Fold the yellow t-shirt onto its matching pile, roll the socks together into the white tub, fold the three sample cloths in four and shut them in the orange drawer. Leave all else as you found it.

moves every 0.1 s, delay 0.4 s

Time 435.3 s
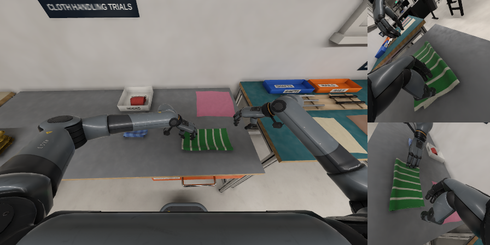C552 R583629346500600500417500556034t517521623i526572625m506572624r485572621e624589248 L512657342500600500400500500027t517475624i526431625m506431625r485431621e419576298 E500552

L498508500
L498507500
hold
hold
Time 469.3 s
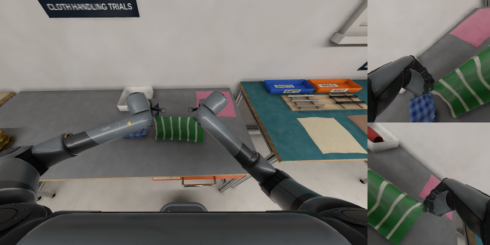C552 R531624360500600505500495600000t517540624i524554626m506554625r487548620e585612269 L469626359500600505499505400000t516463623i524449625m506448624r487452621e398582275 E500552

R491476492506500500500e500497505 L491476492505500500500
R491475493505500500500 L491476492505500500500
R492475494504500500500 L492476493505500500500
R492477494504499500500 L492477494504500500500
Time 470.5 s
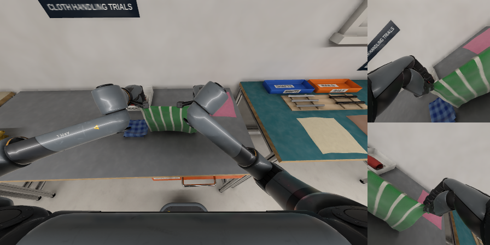C552 R521596352500597525499475597000t517540624i524553626m506554625r487548620e581610274 L459598351500597525501525403000t516463623i524449625m506448624r487452621e386568263 E500552

hold
hold
hold
hold
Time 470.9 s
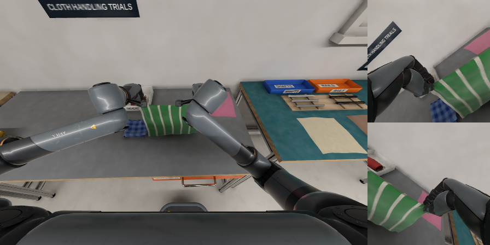C552 R520594351500597526499474597000t517540624i524553626m506554625r487548620e580610276 L458597351500597526501526403000t516463623i524449625m506448624r487452621e385566262 E500552

hold
hold
hold
hold
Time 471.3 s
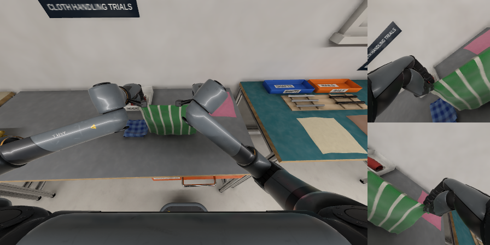C552 R521594351499597526499474597000t517540624i524553626m506554625r487548620e580610276 L458597351500597526501526403000t516463623i524449625m506448624r487452621e385566262 E500552

hold
hold
hold
hold
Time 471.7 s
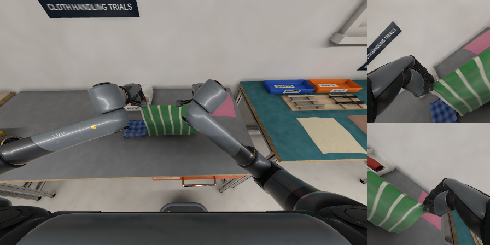C552 R521594351499597526499474597000t517540624i524553626m506554625r487548620e580610276 L458597351500597526501526403000t516463623i524449625m506448624r487452621e385566262 E500552

hold
hold
R501504495499500500500 L501503494e498496497
R502508489498500500500 L501507488498500500500
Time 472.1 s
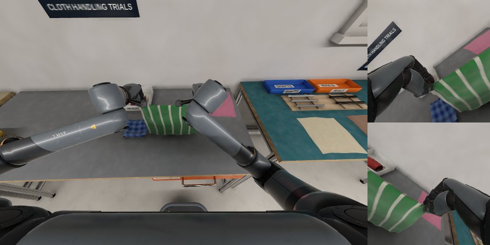C552 R521594351500597526499474597000t517540624i524553626m506554625r487548620e580610276 L458597351500597526501526403000t516463623i524449625m506448624r487452621e385566262 E500552

R502510485497500500500 L501510485497500500500
R501511483497500499500 L501512483497500500500
R501514481496500499500 L501515482496500500500
R501516481496500500500 L501516481496500500500e505531487
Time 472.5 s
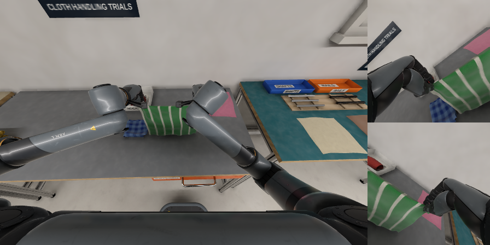C552 R521596350499597525499475597000t517540624i524553626m506554625r487548620e581610275 L459598349500597525501525403000t516463623i524449625m506448624r487452621e385566261 E500552

R501518481496500500500 L502518480496501500500e521573477
R500520480496501500500 L499520480495500500500e538593467
R500520479495501500500 L498522479495499501500e549584463
R501522478495500500500 L499524479495499501500e552566462
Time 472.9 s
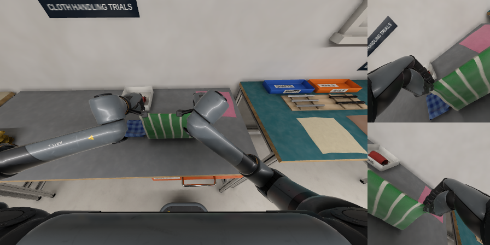C552 R521601342500598520499480598000t517540624i524554626m506554625r487548620e582613270 L459604342500598520501520402000t516463623i524449625m506448624r487452621e383566258 E500552

R501522478495500500500 L500524479495500501500e551551461
R500522478495500500500 L499523478495500501500e551538461
R500522479495500500500 L499522478495500501500e549528462
R500521479496500500500 L500522478496500500500e546519463
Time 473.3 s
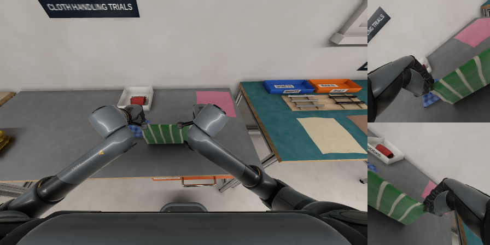C552 R522610334500599514500486599000t517540624i524554626m506554625r487548620e584616262 L459613333501599514500514401000t516463623i524449625m506448624r487452621e397599245 E500552

R500520478495500500500 L501522479495500500500e542512465
R501520478495500500500 L501520479495500501500e539507468
R500518479496500500500 L500518480496500501500e539503469
R500517480496500500500 L500517480496500501500e540500469
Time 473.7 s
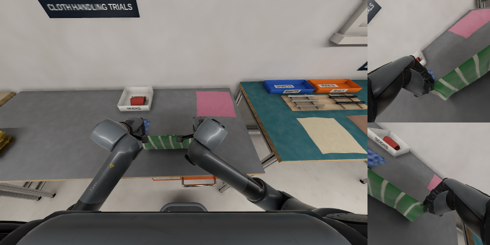C552 R521620324500600507500493600000t517540624i524554626m506554625r487548620e587618253 L459622323500600507500507400000t516463623i524449625m506448624r487452621e419616228 E500552

R500514482 L500515481497500500500e543496471
R500513483498500500500 L500513483497500500500e544494474
R501511484498500499500 L500509487e534494483
R501509487498500499500 Le517496492
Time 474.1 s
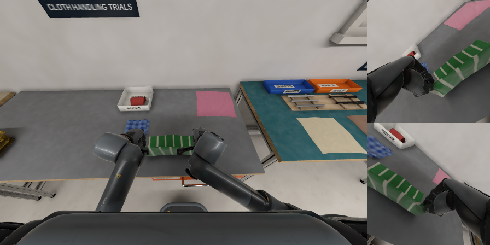C552 R521628315500600501500499600000t517540624i524554626m506554626r487548620e589618245 L459630314500600501500501400000t516463623i524449625m506448624r487452621e437620213 E500552

R500505493 L500501499
hold
hold
hold
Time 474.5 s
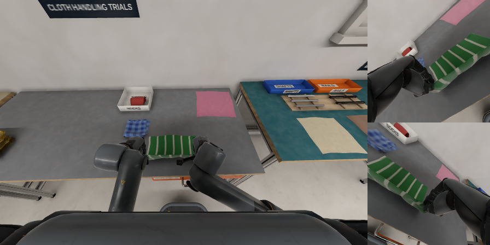C552 R522633307501600498500502600000t517540624i524554626m506554626r487548620e591618238 L459635308500600498500498400000t516463623i524449625m506448624r487452621e454617203 E500552

hold
R500500505 L500501505501500500500e495502503
R500501511501499501500 L499503510502500500500e489504507
R499501515503499501500 L499505514502500500500e483505508
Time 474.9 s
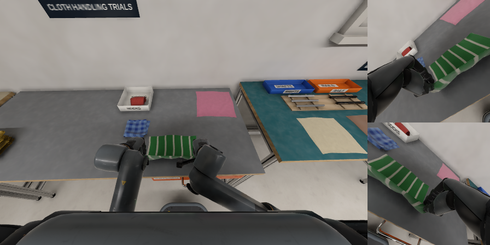C552 R522634306501600497500503600000t517540624i524554626m506554626r487548620e592618237 L459635308500600498500498400000t516463623i524449625m506448624r487452621e455617202 E500552

R500502517504500500500 L500505515503499499500e478503509
R500503518504500500500 L500506517505499500500e476502508
R500504518505500500500 L499506518506500500500e476501508
R500505520506500500500 L499507519506500500500e478501507
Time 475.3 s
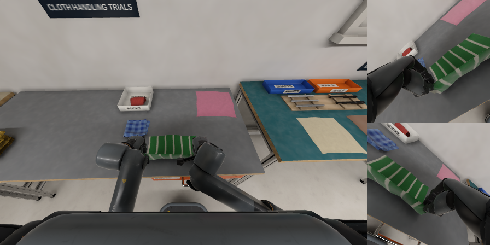C552 R522634309500600498499502600000t517540624i524554626m506554626r487548620e592618238 L459636311500600499500499400000t516463623i524449625m506448624r487452621e453618204 E500552

R500507521507500501500 L499508520507500500500e487500506
R501510521508500501500 L500510520508500500500e496501503
R501512520509500500500 L500510519509500500500
R501514518509500500500 L500512518508500500500
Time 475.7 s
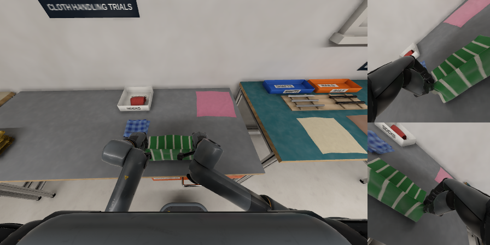C552 R521636317500600505499495600000t517540624i524554626m506554626r487548620e592618241 L459639318500600506501506400000t516463623i524449625m506448624r487452621e443619208 E500552

R500515517508500500500e505497503 L500514517508500500500e496500502
R500517516507500500500 L499516516507500500500e494500502
R500517516507500500500 L499517514507500500500e494500503
R500518513506500500500 L500517513506500500500e497500502
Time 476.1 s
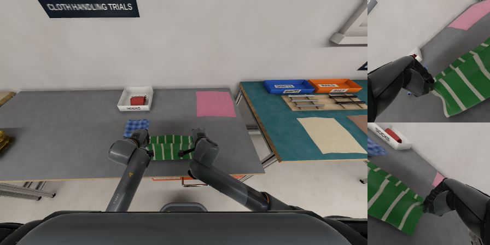C552 R521640327500599516499484599000t517540624i524554626m506554625r487548620e593617243 L459643327500598517501517402000t516463623i524449625m506448624r487452621e440619210 E500552

R500517511506500500500 L500517511505500500500e503501502
R501516509505500501500 L500516509505500500500
R501516507504500501500 L500515507504500500500
R500515506503500500500 L500513506503500500500e502501502
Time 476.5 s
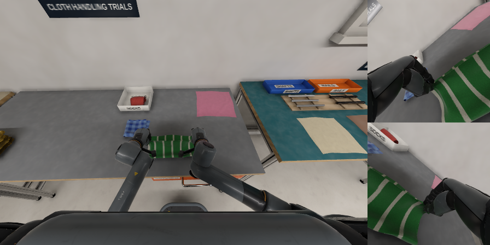C552 R521647334500596526499474596000t517540624i524554626m506554625r487548620e594616244 L459650334500596527501527404000t516463623i524449625m506448624r487452621e438619212 E500552

R500513504502500500500 L499511505e498501503
R500507503 L499507503501500500500e498500502
hold
hold
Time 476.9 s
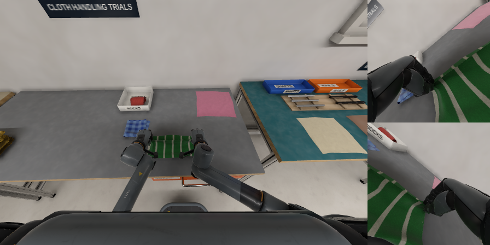C552 R521654338499595533499467595000t517540624i524554626m506554625r487548620e594616244 L459657338500594533501533406000t516463623i524449625m506448624r487452621e440620213 E500552

hold
hold
R500500501t502517493i499489496m500496497r500503501 L499500501t503486495i499508497m500502499r500498500
R500499503499500500500t501503498i500502499m500505499r499512502 L500499503499500500500t502498498i500496500m500493500r499492500
R500499504498500500500t500487499i501513499m500515499r499517501 L500499504498500500500t501511500i502484500m500488500r498482500
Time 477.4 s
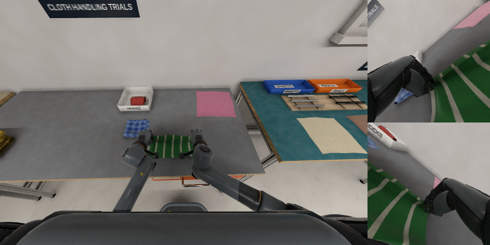C552 R521656339499594534499466594000t517540624i524554626m506554625r487548620e593617244 L459659339500594534501534406000t516463623i524449625m506448624r487452621e439620214 E500552

R500499504498500500500t500483500i502517500m500516500r498518500 L500499504498500500500t501515501i502482501m500483501r498480500
R500499503498500500500t500482500i501516499m500512500r499511499 L500499503498500500500t500515502i502483500m500486501
R500499503498500500500t500491500i501507500r499507499 L500499503498500500500t500507500i501492499m500492500r499493500
R500498503498500500500t500497500 L500498503498500500500t500502500i500497499
R500499503498500500500 L500499503498500500500
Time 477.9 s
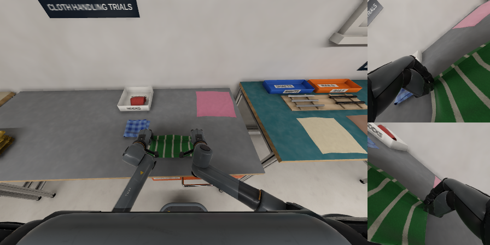C552 R521656340499595532499468595003t517539623i524557625m506559624r486558622e593617245 L459659340500594533501533406004t517464622i524445625m506442624r487444621e439621216 E500552

R500499504498500500500 L501499503498500500500
R500499504498500500500 L500499503498500500500
R500499503498500500500 L500499504498500500500
R500499503 L500499503498500500500
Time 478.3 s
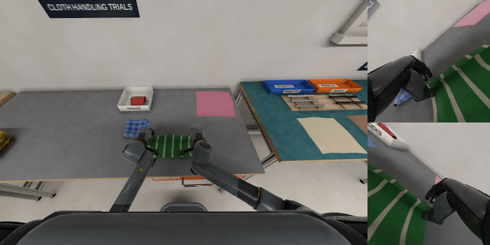C552 R521656342499596529499471596033t517522624i526571625m506571624r485570621e592617247 L459659341500595530501530405032t517477623i526429624m506429624r485429621e438621218 E500552

R500499502499500500500
hold
hold
hold
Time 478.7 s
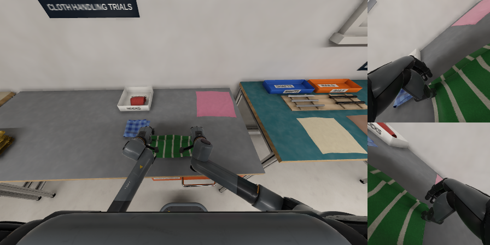C552 R521656343499596527499473596033t517522624i526571625m506571624r485571621e592617249 L459658343500596527501527404032t517478624i526429624m506429624r485429621e437621221 E500552

R499493501498500500500 L500493502498500500500
R500486504497501500500 L501487504497500500500
R500481507496501500500 L501483506496501500500
R502480508496500499500 L502482507495501500500
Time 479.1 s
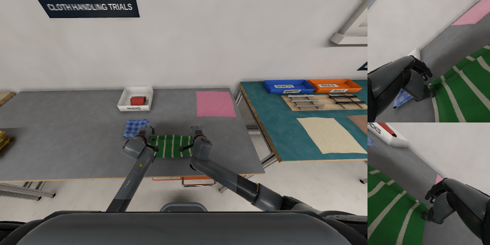C552 R521655344499597526499474597033t517522624i526571625m506571624r485571621e592617249 L459658343500597526501526403032t517478624i526429624m506429624r485429621e437622221 E500552

R507480508496500499500 L505480508496500500500
R512481509496500500500e507494512 L508481509496500500500
R517484510496500500500 L512482510496500500500
R520486510497500500500 L514485510497500500500
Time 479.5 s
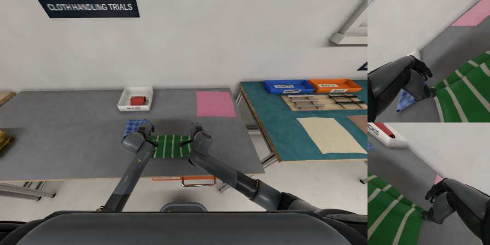C552 R521649345499598521500479598033t517522624i526571625m506571624r485571621e591616252 L459653345500598521500521402032t517478624i526429624m506429624r485429621e435622225 E500552

R520490509498500500500 L514488509498500500500
R518493507 L512491507498500500500
R511496504 L507495504
R504498501
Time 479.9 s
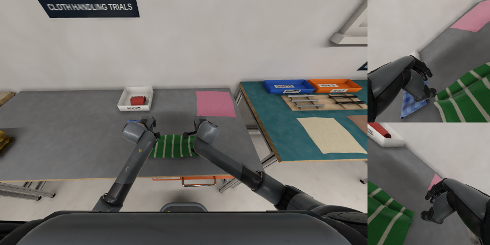C552 R527642349500599516499484599033t517522624i526571625m506571624r485571621e593614257 L463645349500599516500516401032t517478624i526429624m506429624r485429621e436622234 E500552

L500499500
hold
R501500501t500502500i500498500m500498500r500499500 L501499501t500498500i500502500m500502500r500501500
R507498504499500500500 L508498505t500495499m500501500
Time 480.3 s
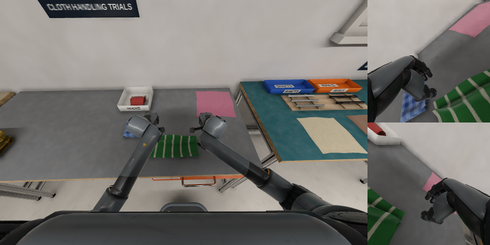C552 R533639351500599514499486599033t517522624i526571625m506571624r485571621e596612257 L467642351500599514500514401032t517478624i526429624m506429624r485429621e438623240 E500552

R514495509498500500500 L515495510499500500500t500499500m500501500e499498518
R519494512 L520493514498500500500e497495526
R522493515498500500500 L523492517e501495529
R523492516498500500500 L526492518498500500500e506494531
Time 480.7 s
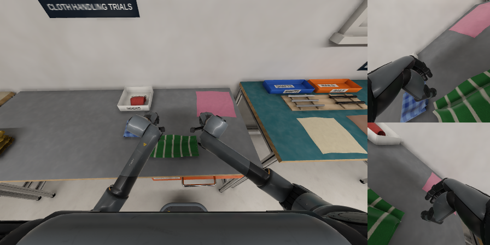C552 R534639352500599514499486599031t517523624i526570625m506570624r485571621e597612257 L468641352500599514500514401030t517477624i526430624m506430624r485430621e438623241 E500552

R525491517498500500500 L529491519498500500500e504491535
R528491518498500500500 L531490520498500500500e504488537
R530492520498500500500 L532491521498499500500e505486539
R531493521498500500500 L534492522498500499500e509484538
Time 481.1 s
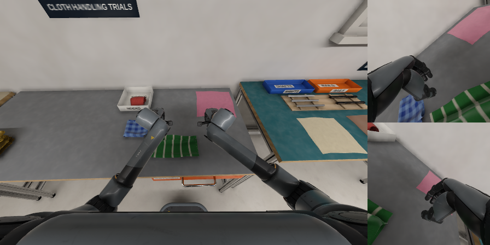C552 R542636357500599511499489599029t517524624i526569625m506569624r485570621e600609259 L477639358500599511500511401029t517476624i526431624m506430624r485430621e439621250 E500552

R531493522498500500500 L535492524498500500500e510481538
R531494523498501500500 L536493524498500500500e511477539
R531496523498501500500 L536495523e509473539
R532497523498500500500 L536496523499500499500e510470537
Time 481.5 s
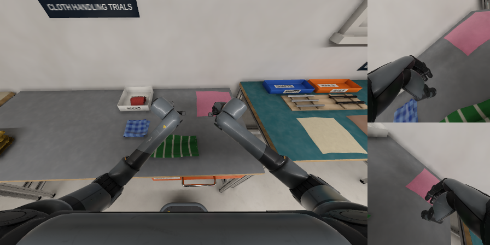C552 R554633365500600508499492600029t517524624i526569625m506569624r485570621e604605263 L490635367500600508501508400029t517476624i526431624m506430624r485430621e441616266 E500552

R531497522498500500500 L535496523499500499500e515469535
R530498522 L535497522498501499500e519468531
R529498522499500500500 L534497522e526470525
R528498521499500500500 L533497521499500499500e533475517
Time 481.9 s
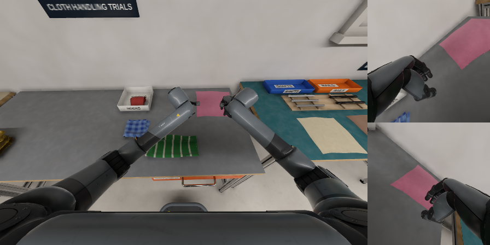C552 R568631375500600505500495600029t517524624i526569625m506569624r485570621e607600267 L506633377499600505501505400029t517476624i526431624m506430624r485430621e445607283 E500552

R526498520499500500500 L531499519e537477512
R524499519499500500500 L529499517499500499500
R521499517 L527500515
R518500515499500500500 L524501513499501500500e534472505
